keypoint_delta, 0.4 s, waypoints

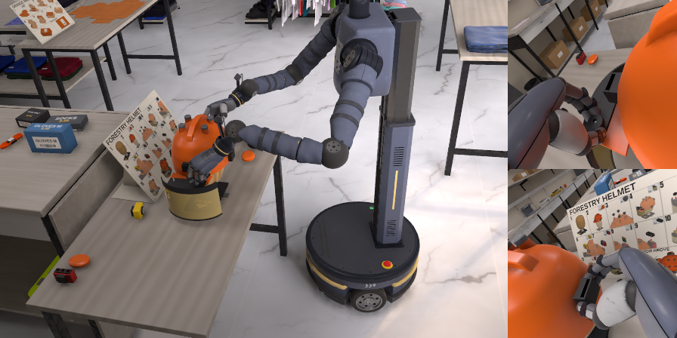R -244 937 1621, -23 43 -88, -97 0 25, 29, tips 17 24 124, 25 69 125, 9 69 125, -10 43 56, -22 42 51. L -268 967 1324, -21 97 14, 89 13 44, 17, tips 18 -31 124, 23 -64 125, 6 -63 125, -10 -40 63, -21 -39 57. Base. Camera 1163, -5 58 81, 100 9 0

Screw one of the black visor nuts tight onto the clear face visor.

R499500500487500504516500496t505544479i496475491m497478490r500499500l500500500 L493499491520499504504497527t500502500i500499500m500498500r500500501l500500500
